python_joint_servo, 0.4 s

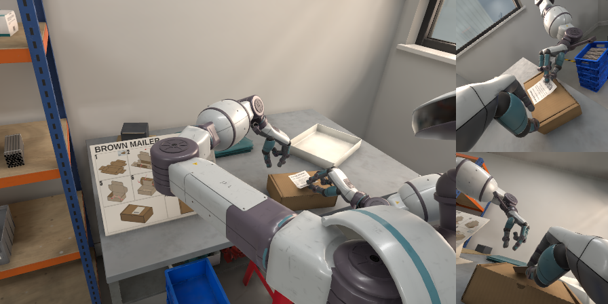R joints 104 60 -115 126 -50 -60 136, 694 -125 104, 74 43 -53, 58 0 81, 0, tips 22 45 152, 26 61 154, 9 56 78. L joints 114 29 -87 78 116 -65 -52, 795 -12 146, -1 -1 -100, 8 100 -1, 9, tips 21 -37 154, 23 -79 155, 9 -54 93. Torso joints 420. Base. Camera -145 512 800, 81 -29 -51, -30 -95 6
right.servo_j([1.823, 1.045, -2.000, 2.195, -0.876, -1.040, 2.366])
right.gripper.move(0.000)
right.move_thumb(0.022, 0.045, 0.152)
right.move_index(0.026, 0.061, 0.154)
right.move_middle(0.009, 0.056, 0.078)
left.servo_j([1.998, 0.507, -1.526, 1.360, 2.020, -1.137, -0.915])
left.gripper.move(0.009)
left.move_thumb(0.021, -0.037, 0.154)
left.move_index(0.023, -0.079, 0.155)
left.move_middle(0.009, -0.054, 0.093)
torso.move(0.420)
base.move(0.000, 0.000, 0.000)

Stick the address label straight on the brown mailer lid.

right.servo_j([1.825, 1.045, -2.000, 2.197, -0.874, -1.040, 2.363])
right.move_thumb(0.023, 0.053, 0.150)
right.move_index(0.027, 0.055, 0.151)
right.move_middle(0.009, 0.056, 0.079)
left.servo_j([1.981, 0.392, -1.554, 1.339, 1.973, -1.057, -0.839])
left.move_thumb(0.022, -0.037, 0.153)
base.move(0.000, 0.000, 0.001)
